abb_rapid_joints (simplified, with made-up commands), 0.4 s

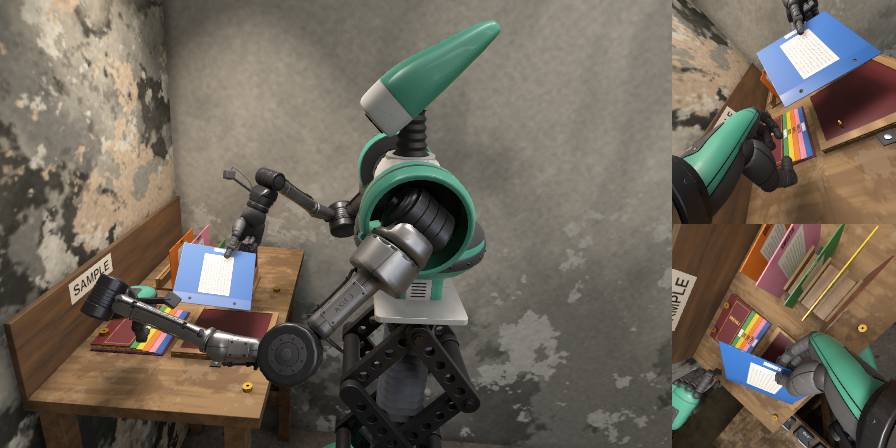R joints 27 35 -27 128 50 -94 139, 427 -58 1038, 21 86 -47, 27 -51 -81, 0, tips 15 41 124, 25 52 125, 5 53 125, -10 43 56, -22 42 51. L joints 42 27 -24 72 84 -81 -68, 544 136 949, 4 -26 -96, -15 95 -26, 17, tips 17 -25 106, 17 -70 108, 6 -43 75, -10 -40 66, -21 -39 60. Torso joints 333. Base. Camera 144 908 1500, 2 -94 -35, -100 -4 6
T_ROB_R: MoveAbsJ [26.8,34.6,-27.2,127.8,50.1,-94.2,139.1], v10, fine, tool0;
T_ROB_R: g_MoveTo 0.0;
T_ROB_R: Set_thumb [15.4,41.2,123.9];
T_ROB_R: Set_index [24.6,52.5,124.9];
T_ROB_R: Set_middle [5.0,52.9,124.9];
T_ROB_R: Set_ring [-10.0,43.5,55.7];
T_ROB_R: Set_little [-21.9,42.0,50.8];
T_ROB_L: MoveAbsJ [41.7,26.6,-23.9,72.2,84.1,-80.9,-67.7], v10, fine, tool0;
T_ROB_L: g_MoveTo 17.0;
T_ROB_L: Set_thumb [16.8,-24.5,106.5];
T_ROB_L: Set_index [16.9,-69.5,107.7];
T_ROB_L: Set_middle [6.0,-43.4,74.5];
T_ROB_L: Set_ring [-9.7,-40.4,66.4];
T_ROB_L: Set_little [-20.8,-39.5,59.8];
Set_torso [333.4];
Set_base [0.0,0.0,0.0];

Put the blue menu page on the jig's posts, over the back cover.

T_ROB_R: MoveAbsJ [10.7,33.2,-26.0,129.2,46.9,-84.2,147.1], v300, fine, tool0;
T_ROB_R: g_MoveTo 0.3;
T_ROB_R: Set_thumb [17.0,68.4,110.8];
T_ROB_R: Set_index [20.4,39.2,118.9];
T_ROB_R: Set_middle [4.7,38.9,116.7];
T_ROB_R: Set_ring [-10.4,43.1,55.7];
T_ROB_R: Set_little [-21.5,42.0,50.7];
T_ROB_L: MoveAbsJ [41.8,26.6,-23.9,72.2,84.0,-80.9,-67.7], v10, fine, tool0;
T_ROB_L: g_MoveTo 17.2;
T_ROB_L: Set_index [17.0,-70.2,107.6];
T_ROB_L: Set_middle [6.0,-43.4,74.6];
T_ROB_L: Set_ring [-9.7,-40.6,66.5];
T_ROB_L: Set_little [-20.5,-39.5,59.9];
Set_base [0.2,0.0,0.0];
